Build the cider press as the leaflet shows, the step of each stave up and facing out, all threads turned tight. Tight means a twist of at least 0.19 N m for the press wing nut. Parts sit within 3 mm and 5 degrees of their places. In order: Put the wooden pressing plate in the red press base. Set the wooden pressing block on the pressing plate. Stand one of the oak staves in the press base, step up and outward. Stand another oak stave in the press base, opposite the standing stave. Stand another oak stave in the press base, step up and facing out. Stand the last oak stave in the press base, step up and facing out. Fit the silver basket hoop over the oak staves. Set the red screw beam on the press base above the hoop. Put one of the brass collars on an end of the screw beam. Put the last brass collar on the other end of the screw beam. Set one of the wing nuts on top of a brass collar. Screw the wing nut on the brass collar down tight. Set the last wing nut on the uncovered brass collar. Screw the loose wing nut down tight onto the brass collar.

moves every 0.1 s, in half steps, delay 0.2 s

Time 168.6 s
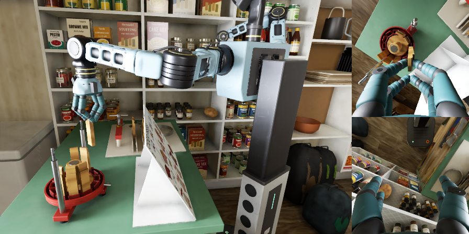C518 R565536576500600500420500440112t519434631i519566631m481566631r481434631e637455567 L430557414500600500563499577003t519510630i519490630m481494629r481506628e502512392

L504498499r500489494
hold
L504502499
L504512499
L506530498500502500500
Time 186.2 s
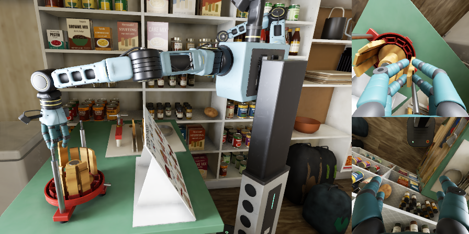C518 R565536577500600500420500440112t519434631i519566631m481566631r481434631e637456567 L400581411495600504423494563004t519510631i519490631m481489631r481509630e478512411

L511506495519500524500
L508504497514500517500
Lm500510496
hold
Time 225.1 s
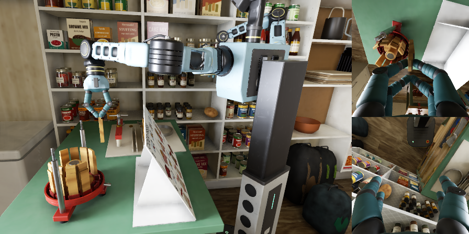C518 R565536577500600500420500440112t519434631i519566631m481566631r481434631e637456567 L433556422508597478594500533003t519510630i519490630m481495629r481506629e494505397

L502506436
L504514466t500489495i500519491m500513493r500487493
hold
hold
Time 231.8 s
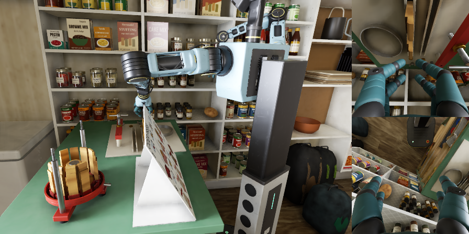C518 R565536577500600500420500440112t519434631i519566631m481566631r481434631e637456567 L455587533488583554402500478019t519517631i519483631m481483631r481517631e467515431

hold
L502510499
L500522500
L502532499
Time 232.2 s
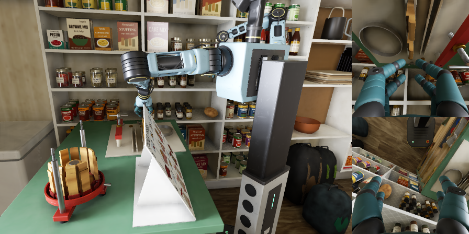C518 R565536577500600500420500440112t519434631i519566631m481566631r481434631e637456567 L455587534487583555403500478019t519517631i519483631m481483631r481517631e466515431

L500534500500498500500t500496500i500505500m500505500r500495500
L502526499
L503516501t500496500m500505500r500495500
L503508498t500496500i500504500m500504500r500496500
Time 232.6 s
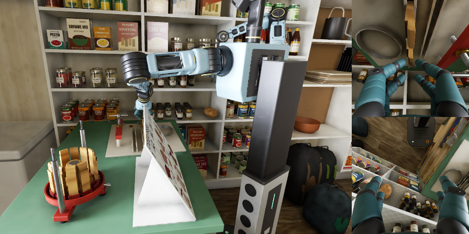C518 R565536577500600500420500440112t519434631i519566631m481566631r481434631e637456567 L454592534487583555403500477015t519516631i519485631m481485631r481515631e466516433

Lt500501500i500501499m500501499r500498499
Lt500493497i500512495m500512495r500488495
Lt500484493i500524487m500524487r500476487
Lt500477487i500534478m500533478r500467478
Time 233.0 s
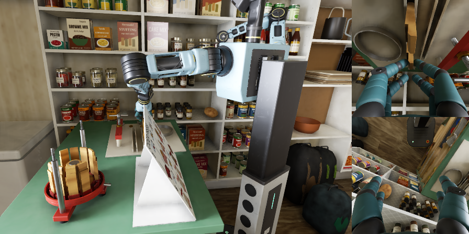C518 R565536577500600500420500440112t519434631i519566631m481566631r481434631e637456567 L455594534487583555403500477008t519513631i519488630m481489630r481511631e466517433

Lt500477486i500534475m500531477r500469477
Lt500478487i500533477m500529479r500471479
L503496501t500480489i500531479m500527481r500473481
L503482501i500531480m500527482
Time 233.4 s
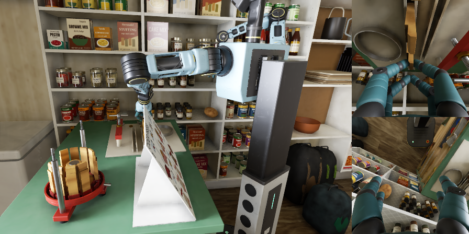C518 R565536577500600500420500440112t519434631i519566631m481566631r481434631e637456567 L454594534487583555403500477002t519510629i519491629m481495628r481505628e466517433

L502464499t500481490i500530480r500474482
L501430497500502500500m500526482
L497402492500506500500
L484392477500508500500
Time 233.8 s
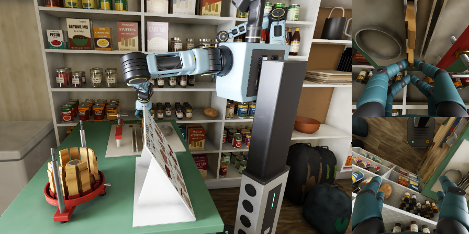C518 R565536577500600500420500440112t519434631i519566631m481566631r481434631e637456567 L454591534487583554403500477002t519510629i519491630m481495628r481505628e466517433

L469398458500510500500
L451420434500510500500
L435444416500510500500
L424462402500510500500i500529481m500525483r500475483
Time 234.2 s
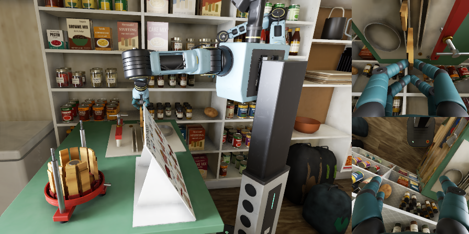C518 R565536577500600500420500440112t519434631i519566631m481566631r481434631e637456567 L451574529489583555402500481002t519510629i519491630m481495628r481505628e468513426

L421472394500510500500
L425476389500510500500
L434476385500510500500
L447476379500510500500e539500451
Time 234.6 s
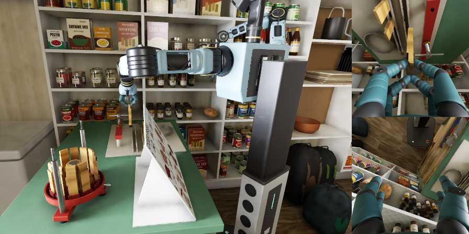C518 R565536577500600500420500440112t519434631i519566631m481566631r481434631e637456567 L438567513493583555401500487002t519510629i519491630m481495628r481505628e475511415

L458474374500510500500e544504451
L473474371500510500500e548506450
L485476368500510500500e552504452
L498478366498510501500e557502456
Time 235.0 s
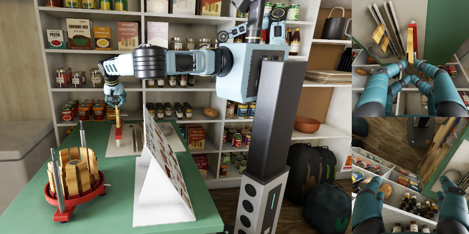C518 R565536577500600500420500440112t519434631i519566631m481566631r481434631e637457567 L429564493496583556400501492002t519510629i519491630m481495628r481505628e482510407

L505476366498512501500e558506458
L510476365498512501500
L513476366500510500500
L513478366500510500500
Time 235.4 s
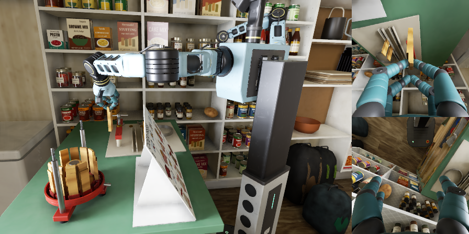C518 R565536577500600500420500440112t519434631i519566631m481566631r481434631e637457567 L427560470499583556400500498002t519510629i519491630m481495628r481505628e491511399

L513478366500510500500e543502478
L513478366497512499500e535502484
L513476366497510499500e524502489
L513476366497510499500e519502492
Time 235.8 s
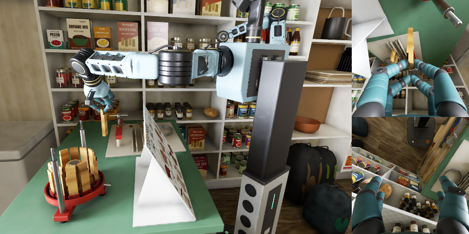C518 R565536577500600500420500440112t519434631i519566631m481566631r481434631e637456567 L429556448502582557400500504002t519510629i519491630m481495628r481505628e500511393

L513476366497510499500
L513478366497510499500
L513480370497510499500
L513490387497510499500t500482491i500530481
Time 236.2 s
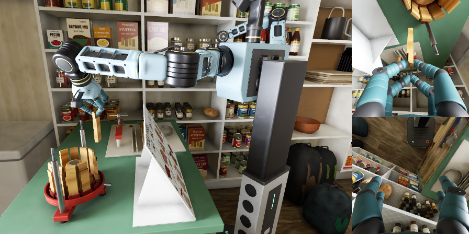C518 R565536577500600500420500440112t519434631i519566631m481566631r481434631e637456567 L431552425505582556400500510002t519510629i519491630m481495628r481505628e504512392

L509502409497508499500
L506518441497506499500
L505530468497504499500
L503526486
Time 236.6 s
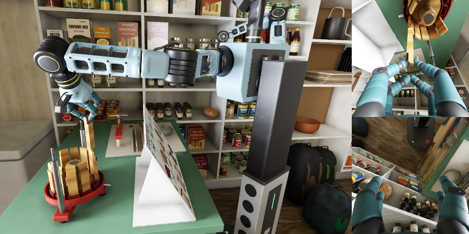C518 R565536576500600500420500440112t519434631i519566631m481566631r481434631e637456567 L432551407508582556401500515002t519510629i519491630m481495628r481505628e503510392

hold
Lt500482491i500529482m500524484r500476484
hold
hold
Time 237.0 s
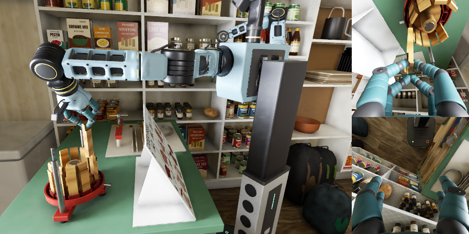C518 R565536577500600500420500440112t519434631i519566631m481566631r481434631e637456567 L432555404509583555401500516002t519510629i519491630m481495628r481505628e502510393

L506512501
L508530502499500498500
L508562502e500524500
L506588501e495536503
L503602501e495538506
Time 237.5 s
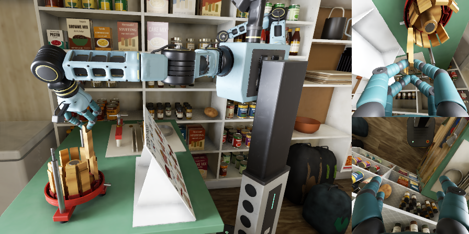C518 R565536577500600500420500440112t519434631i519566631m481566631r481434631e637456567 L433557404509583555401500516002t519510629i519491630m481495628r481505628e502511393

L503600501
L503582501
L504560499
L504544499
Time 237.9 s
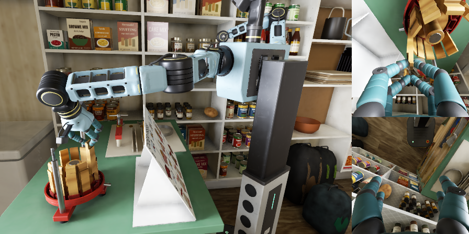C518 R565536576500600500420500440112t519434631i519566631m481566631r481434631e637456567 L433573404510583555401501516002t519510629i519491630m481495628r481505628e501517393

L503538498
L502534499
L502528499
L503518501
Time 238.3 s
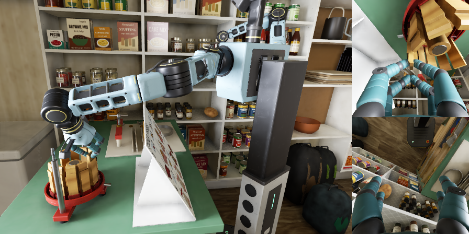C518 R565536577500600500420500440112t519434631i519566631m481566631r481434631e637456567 L433582404510583555401501516002t519510629i519491630m481495628r481505628e500519394

L503508501
hold
hold
hold
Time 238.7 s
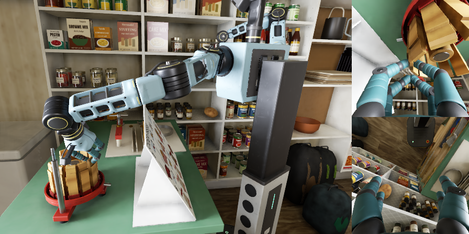C518 R565536577500600500420500440112t519434631i519566631m481566631r481434631e637456567 L433586404510583555401501516002t519510629i519491630m481495628r481505628e499520395

hold
Lt500491496i500515492m500513493r500487493
Lt500501500i500499500m500499500r500499500
Lt500502500i500498500m500498500r500502500
Lt500504500i500496500m500496500r500504500
hold
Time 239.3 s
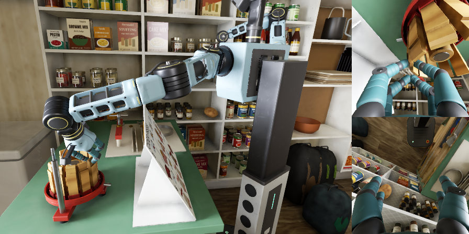C518 R565536577500600500420500440112t519434631i519566631m481566631r481434631e637456567 L433586404510583555401501516004t519511630i519490630m481494629r481505629e499520395

hold
Lt500501501i500497501m500495501r500506501
Lt500502501i500497501m500494502r500507502
L503490501i500497501m500494502r500506502
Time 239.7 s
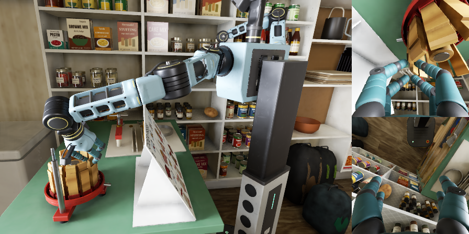C518 R565536577500600500420500440112t519434631i519566631m481566631r481434631e637456567 L433586404510583555401501516012t519515630i519487630m481490629r481509629e499520395

L503474501r500504501
L503446501500512500500t500501501m500497501r500503501
L502416499497532502500i500499500
L502392503494554502500t500501500i500499500
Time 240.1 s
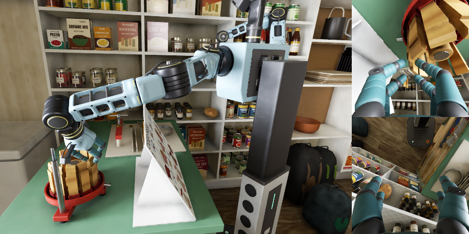C518 R565536577500600500420500440112t519434631i519566631m481566631r481434631e637456567 L433585404510583555401501516016t519516631i519484631m481484631r481515631e499520395

L501382509492568503500i500499500
L506390523492572503500
L512412543493568505500e477456516
L521446566495566503500e490452510
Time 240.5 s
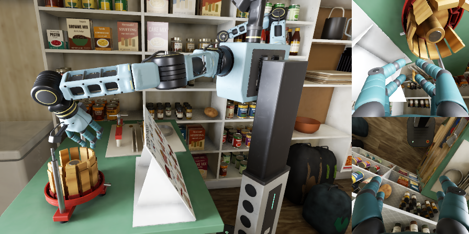C518 R565536576500600500420500440112t519434631i519566631m481566631r481434631e637456567 L433569404521585548408500539018t519517631i519483631m481483631r481517631e495513396

L529482589495570503500e493462507
L534510607496574505500e493478507
L537528615496578508500
L538536619497580509500
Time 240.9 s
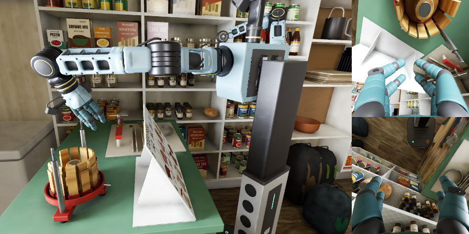C518 R565536577500600500420500440112t519434631i519566631m481566631r481434631e637456567 L435558413535588533430501572019t519518631i519483631m481483631r481517631e493506398

L538538619498580508500
L539538618498580508500
L539540618501580509500
L541540617502580511500
